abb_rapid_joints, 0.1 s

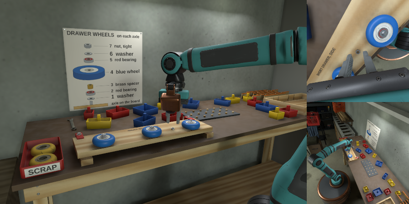R joints -22 -22 121 0 81 -108, 402 136 79, 0 0 -100, -76 -64 0, 28. Base. Camera -185 670 345, 78 -58 -24, -59 -80 1
MoveAbsJ [-21.8,-22.1,121.5,-0.1,80.7,-108.3], vmax, fine, tool0;
g_MoveTo 28.3;
Set_base [0.0,0.0,0.0];

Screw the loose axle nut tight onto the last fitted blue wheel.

MoveAbsJ [-21.7,-22.0,122.1,0.0,80.1,-108.4], vmax, fine, tool0;
g_MoveTo 21.3;
Set_base [0.0,-0.1,0.0];
